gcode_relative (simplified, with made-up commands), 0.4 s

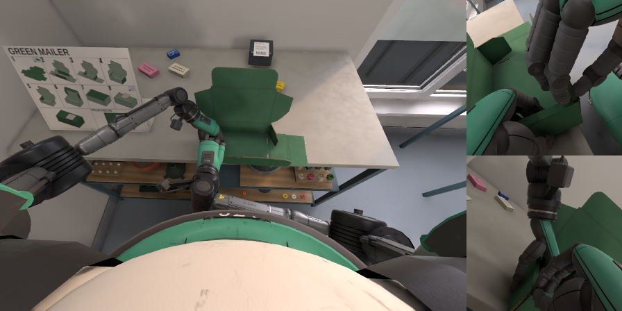R 362 95 863, 45 1 -89, 89 1 45, 4, tips 18 43 121, 21 62 126, 4 62 125, -12 62 122, -28 64 110. L 423 110 801, -24 10 -97, -3 99 11, 7, tips 15 -45 123, 23 -66 125, 4 -68 123, -12 -69 120, -26 -68 109. Base. Head 2 60. Camera 80 2 1385, 47 2 -88, 4 -100 0

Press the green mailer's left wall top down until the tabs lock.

T1 G91 G1 X0.2 Y0.4 Z0.8 A0.0 B0.0 C0.0 S30.9
T1 M100 (thumb) -1.5 -8.7 0.6
T2 G91 G1 X-1.0 Y0.1 Z-0.6 A0.0 B0.0 C0.0 S0.3
T2 M100 (index) -0.4 -1.9 -1.0
T2 M100 (middle) 0.0 1.8 0.6
T2 M100 (ring) 0.0 -2.1 0.6
T2 M100 (little) -1.1 -1.6 0.3
